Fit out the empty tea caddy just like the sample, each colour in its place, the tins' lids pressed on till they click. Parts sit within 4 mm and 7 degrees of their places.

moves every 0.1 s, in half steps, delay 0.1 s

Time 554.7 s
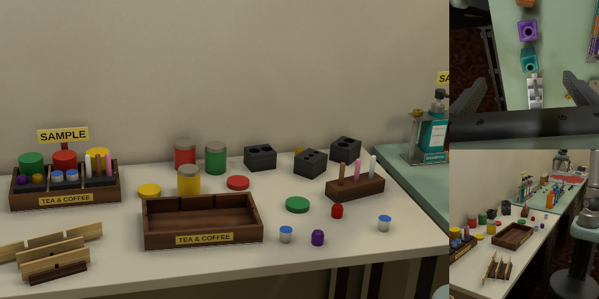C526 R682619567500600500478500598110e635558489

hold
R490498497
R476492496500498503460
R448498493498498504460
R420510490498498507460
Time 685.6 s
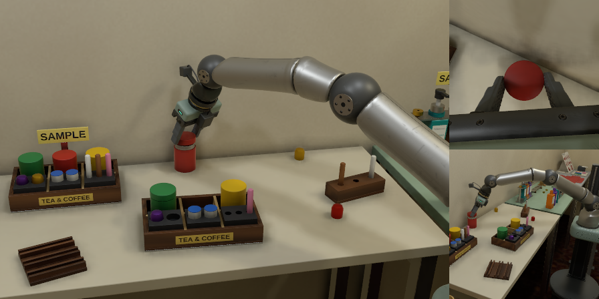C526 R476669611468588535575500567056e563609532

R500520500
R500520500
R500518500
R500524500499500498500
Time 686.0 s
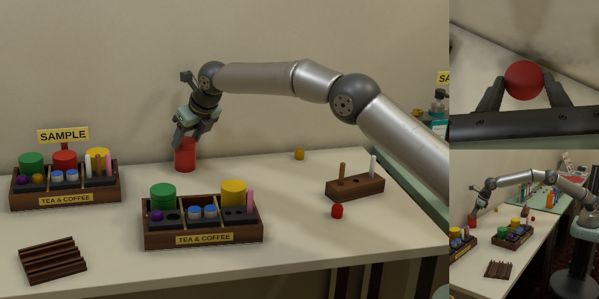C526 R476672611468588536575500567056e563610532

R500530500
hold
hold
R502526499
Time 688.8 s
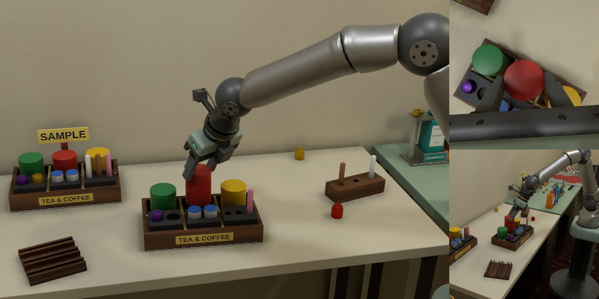C526 R487660548469588535575500567056e580571493

R502538499504500502500
R500542500
R498536501
R501526502
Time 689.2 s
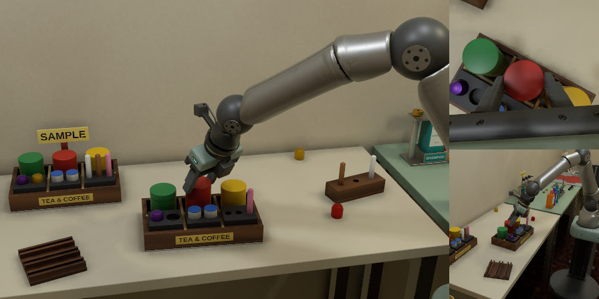C526 R487668548468587537575499567056e578572492

R502512499
hold
hold
R500502500500500500510
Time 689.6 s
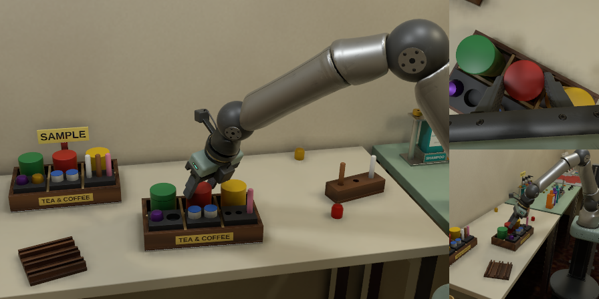C526 R487671548468587537575500567056e576573492

R500502500500500500509
hold
hold
hold
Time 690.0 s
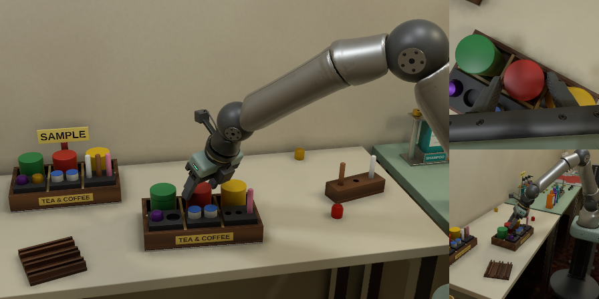C526 R487671548468587537575500566065e576573492

hold
R500474500497502500500
R504450505496504498500
R520444522493506495500
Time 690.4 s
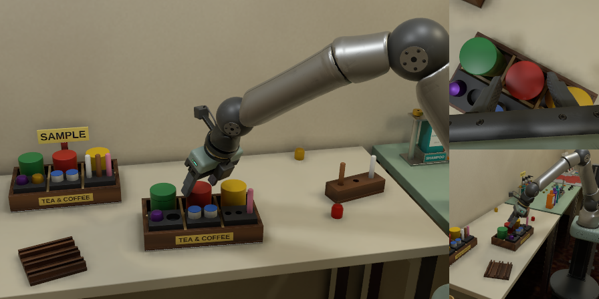C526 R487667548468588536575500566065e577573492

R536454543491508495480
R551478561491510495500
R560504572492510493500
R564518580492508493500
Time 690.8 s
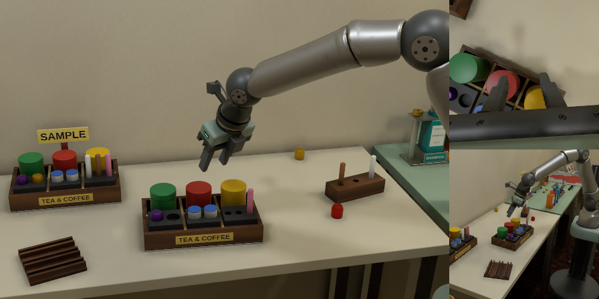C526 R496660558474591533579501561045e583570496

R565518579492508496500e519506546
R565520579492508496500
R565520579493508495500
R564520577493508495500
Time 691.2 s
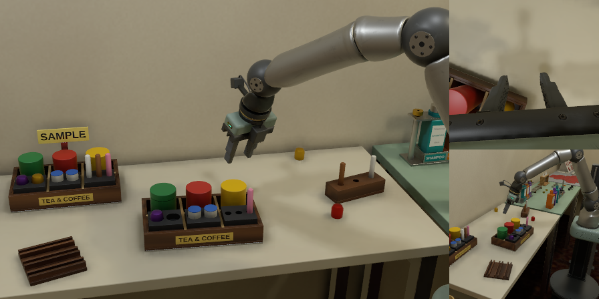C526 R511664576479594528583502556045e586572506

R565518579493508495500
R564518580492508493500
R562518578491508495500
R564520577492508496500
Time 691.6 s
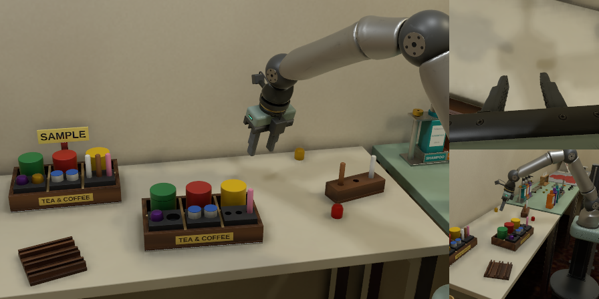C526 R525668593485596524586501550045e588575515

R565518579493508495500
R565518579493508495500
R564520577493508495500
R564518577493508495500
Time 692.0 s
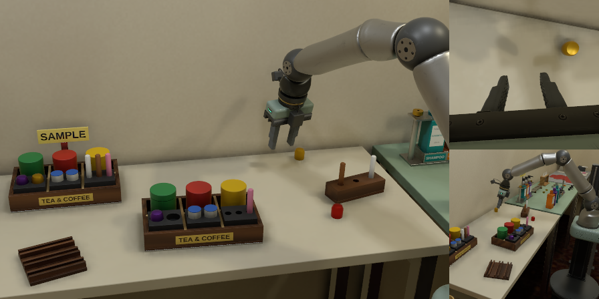C526 R540672611489598519589501545045e590581527

R559518574493508495500
R547514559495506497500
R532510541
R517504522499502498500
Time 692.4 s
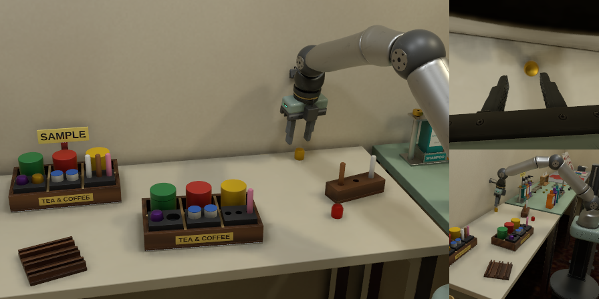C526 R551676625493599514591500541045e592590538

hold
hold
hold
R500522500
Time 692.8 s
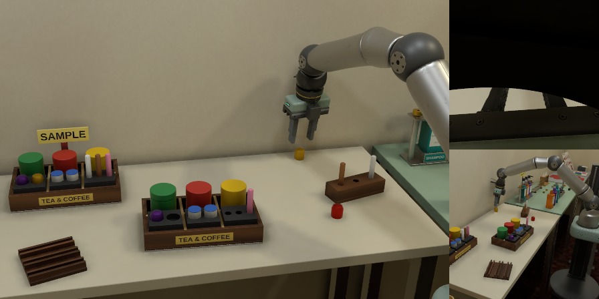C526 R553676627494599514592500540045e593591540

R500544500
R500546500
R499534498
R499520498
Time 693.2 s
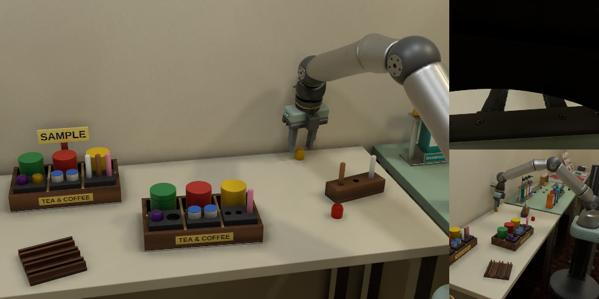C526 R553684627494599514592500540045e592594542

hold
hold
R500498500501500502479
hold
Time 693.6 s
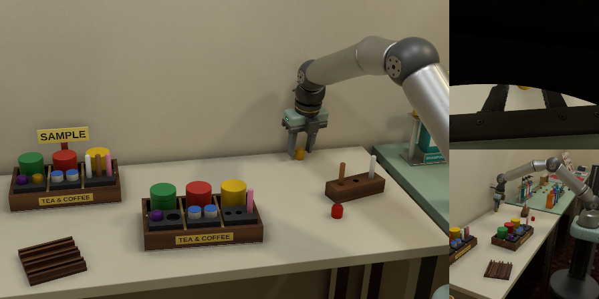C526 R552686627494599514592500540045e592594542

R500500500500500500500
hold
hold
hold
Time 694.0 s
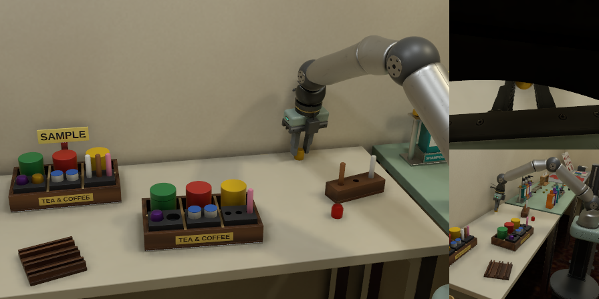C526 R552686627494599514592500540026e592594542

R489488486500494500500
R474474467500488500500
R455466444500484500500e498468468
R441470426500480500500e496464460
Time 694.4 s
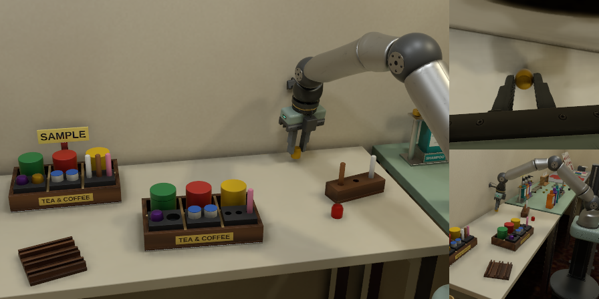C526 R548682622493599514589500545026e591592540

R435470419500478500500
R431468417500478500500
R433468416499478498500
R433470416499478498500
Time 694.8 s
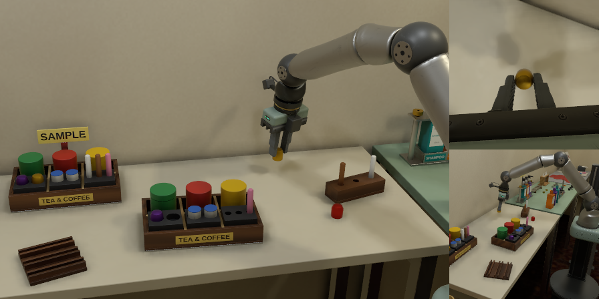C526 R534675604491599513580500559026e590584530

R431470417500478500500
R433470416500478500500
R433468416500476500500
R434470417498476501500
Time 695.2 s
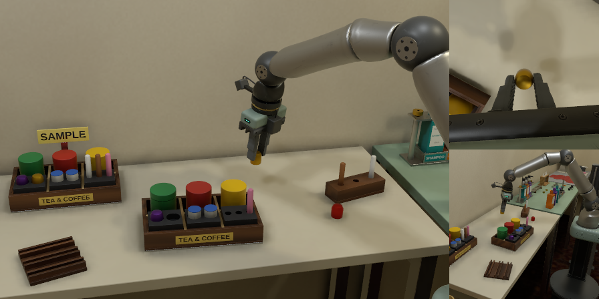C526 R519668585489599511569499572026e587579520

R434470417498478501500
R434468417500478500500
R433468416500478500500
R433470416500478500500
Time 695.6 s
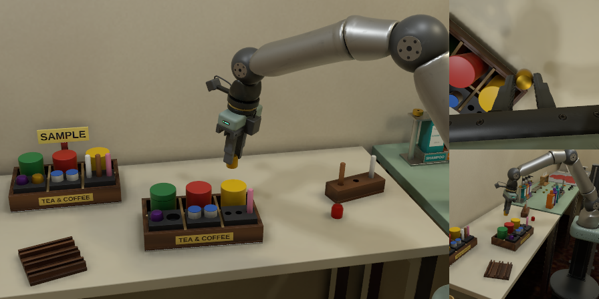C526 R504661566487599509555500584026e584576513

R434470417500478500500
R434470417500478500500
R432470418500478500500
R431472417500478500500
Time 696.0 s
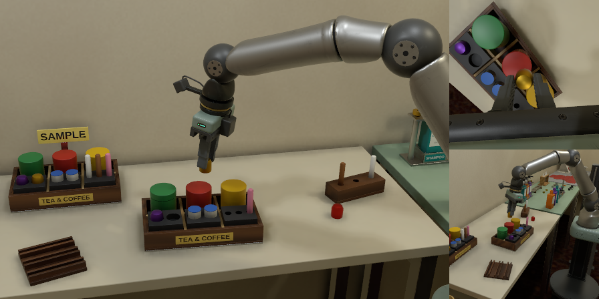C526 R489654548486599507540499592026e579577507

R436484420498476501500e468516489
R444506430497474500500e468520495
R463544453500476500500e473522501
R479578473500478500500
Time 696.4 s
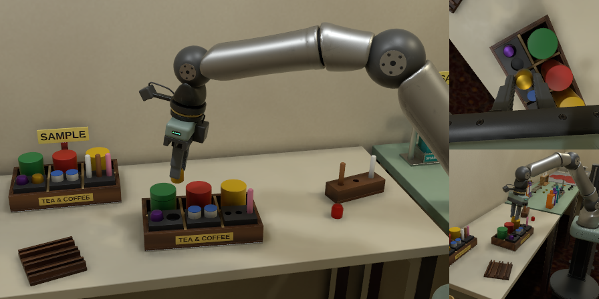C526 R476653531485599503522500598026e571580504

R493580491500482500500
R499564498500490500500
R502536499
R500514500
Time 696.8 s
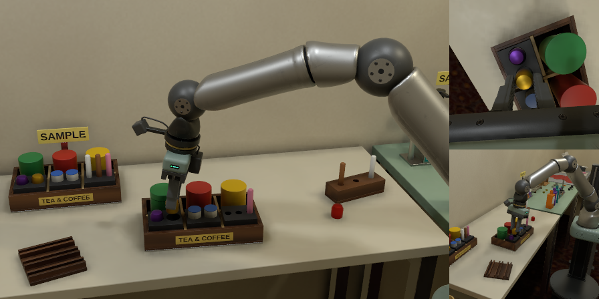C526 R474669529485599502511500599026e567585506

R500504500
hold
hold
hold
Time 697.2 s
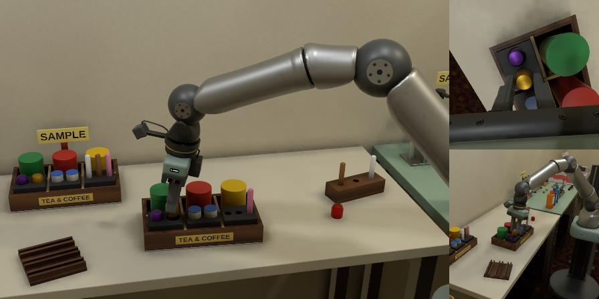C526 R474670529485599502512500599026e567585506

R500500500
R503504500
R504508499
R502510499
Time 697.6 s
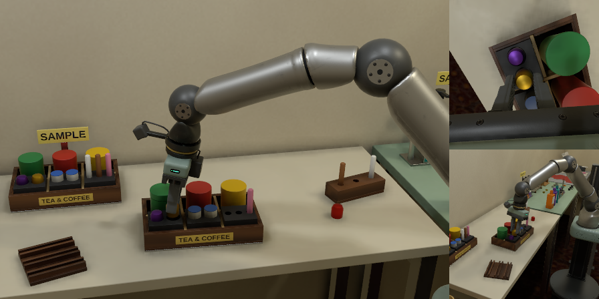C526 R475671529485599502512500599026e567585506

R500510500
R500512500
R500512500
R500512500
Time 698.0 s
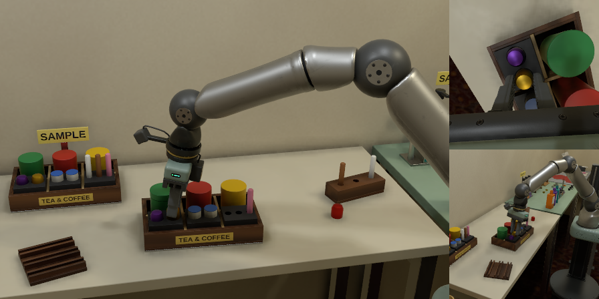C526 R475673529485599502512500599026e567586506

R500512500
R500510500
R500506500
hold
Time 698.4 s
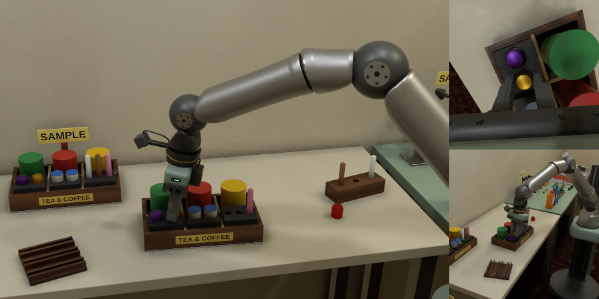C526 R475675529485599502512500599026e566586507

hold
R500502500500500500509
hold
R500500500
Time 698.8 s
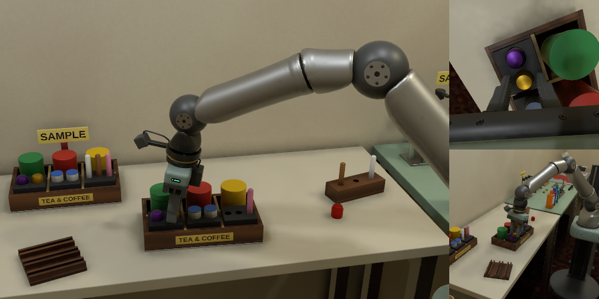C526 R475675529485599502512500599035e566586507

hold
hold
hold
R500476500
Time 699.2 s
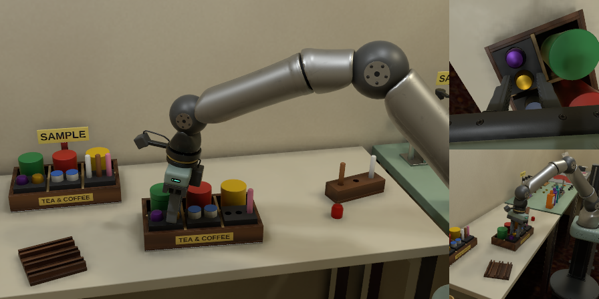C526 R475675529485599502512500599035e566586507

R499452506499500496500
R493446521500500490500
R484456538498500484491
R476482557498500484500
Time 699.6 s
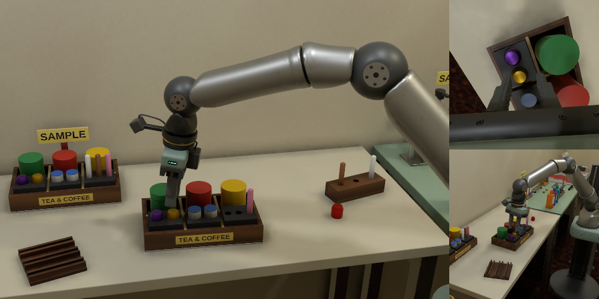C526 R474666532490599502512500599035e566587507

R471508566499500486500
R477520551500500490500
R487520528501500494500
R496516514
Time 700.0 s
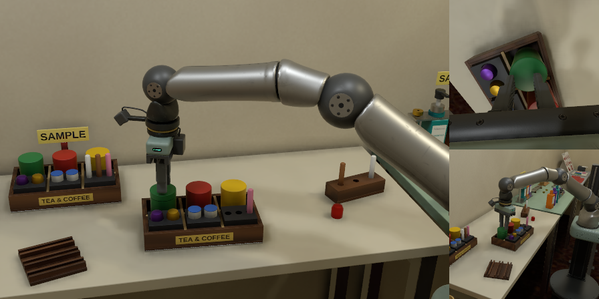C526 R469667544499600500512500599026e555603512

R498520504500500500500
R501520502
R501528502
R501536502
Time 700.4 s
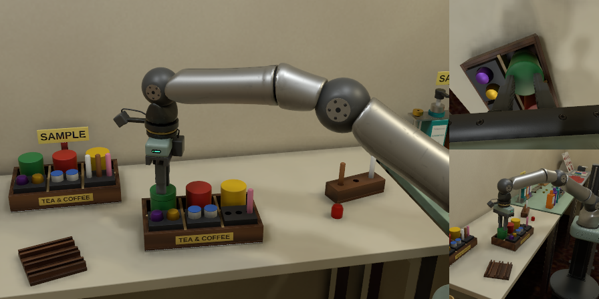C526 R468668545499600500511500599026e553605513

R501542502
R501544502
hold
hold
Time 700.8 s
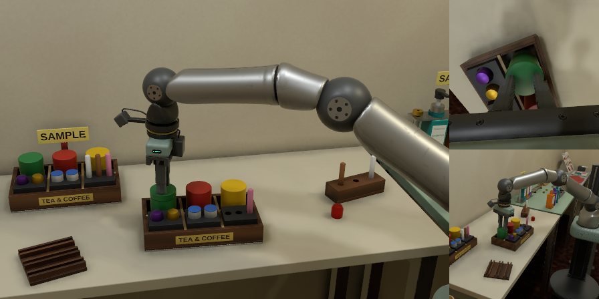C526 R468668545498600501512500599026e553605513

R501520502
R503496500
R511478504
R526464510500500500504
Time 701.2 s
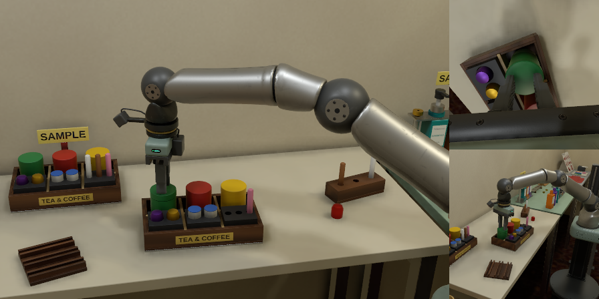C526 R469667545500600500511500599026e553606513

R558474518
R586488524
R602494529
R605496532
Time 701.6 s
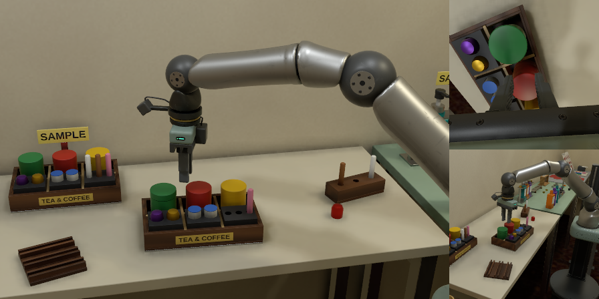C526 R483662549500600500512500599030e563593514

R607496532e579438506
R607496532
R606496531
R606496531
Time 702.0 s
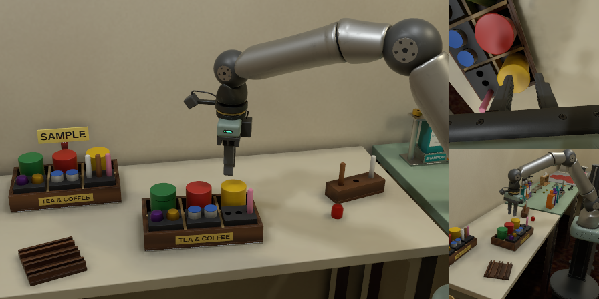C526 R507662556499600500512500599030e581578514

R607496532
R605496532
R605496532
R607496532
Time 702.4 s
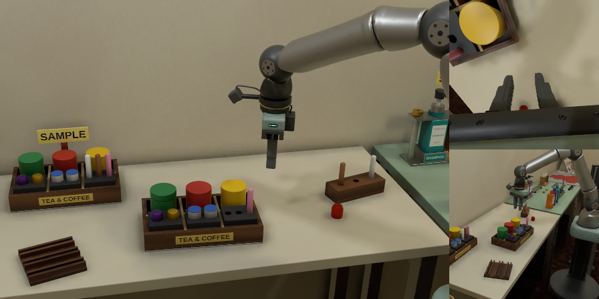C526 R531661563499600500511500599030e595570511

R607496532
R606496531
R605496532
R602496531
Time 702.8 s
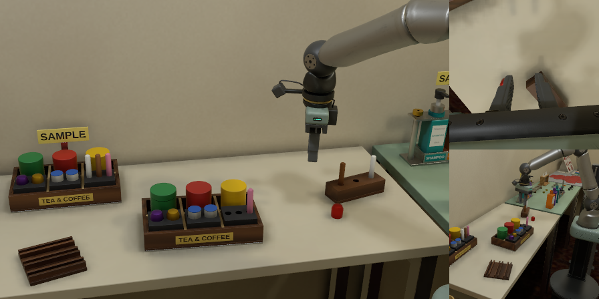C526 R554660570500600500511500599030e607565507

R584496525
R559498517
R530500509
hold
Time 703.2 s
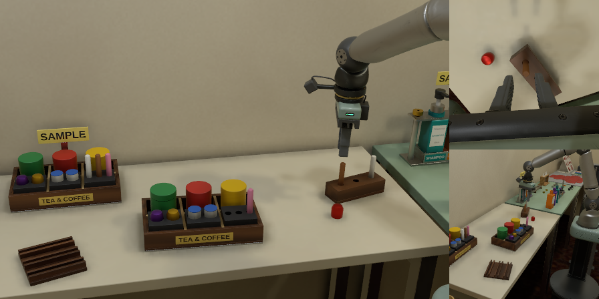C526 R571659575500600500511500599030e613563505

hold
hold
hold
R498518501
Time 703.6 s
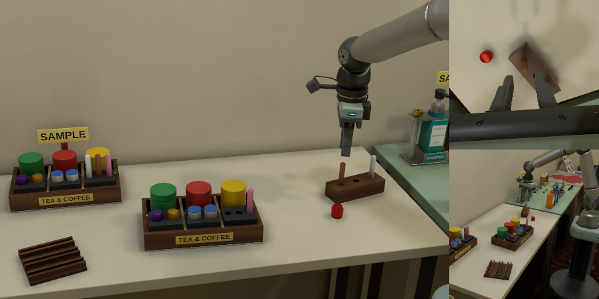C526 R571659575500600500511500599030e613563505

R498536501
R498546501
R500546500e497508522
R500540500
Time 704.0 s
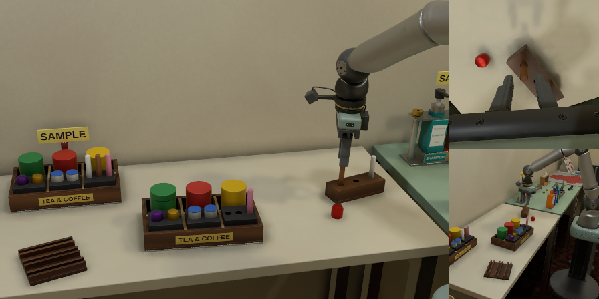C526 R571667575500600500511500599030e612564507

R500528500
R499514498
hold
hold
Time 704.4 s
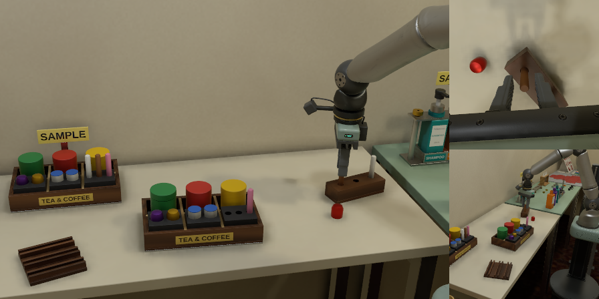C526 R571672575500600500511500599030e611565511

R500500500500500500479
hold
hold
hold
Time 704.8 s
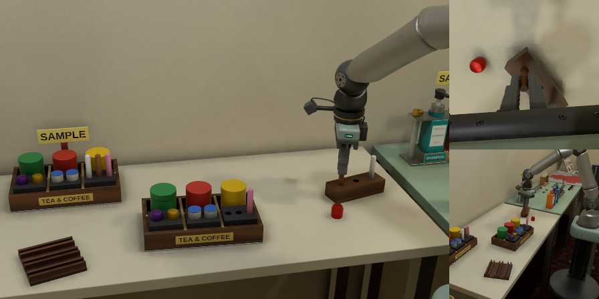C526 R571672575500600500511500599012e611565511

hold
hold
R500476500
R498454501
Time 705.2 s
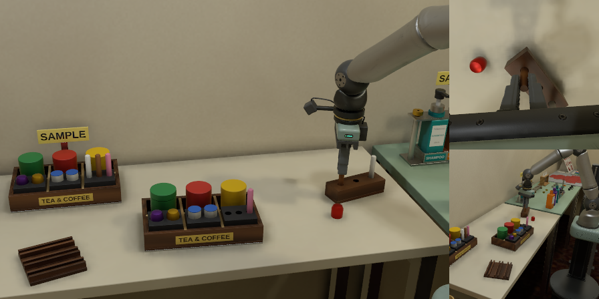C526 R571672575500600500511500599012e611565511

R491448495500498500500
R479454486500496500500
R455458469500494500500
R434462456500494500500
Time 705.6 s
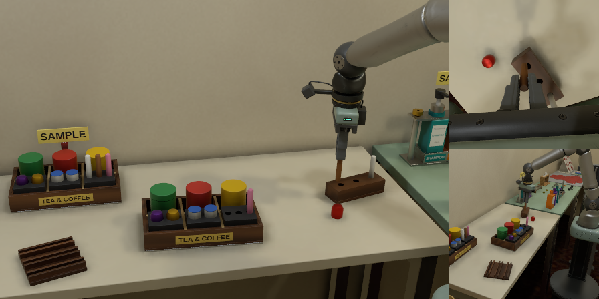C526 R567661573500600500510500600012e613563506

R422464450500494500500
R419464447500492500500
R419464447500492500500
R421462445500492500500
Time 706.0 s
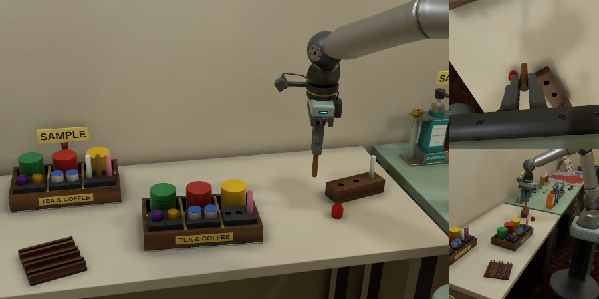C526 R550653562500600500504500600012e610562501

R419462447500492500500
R418464445498492501500
R418464445498492501500
R419462447500492500500
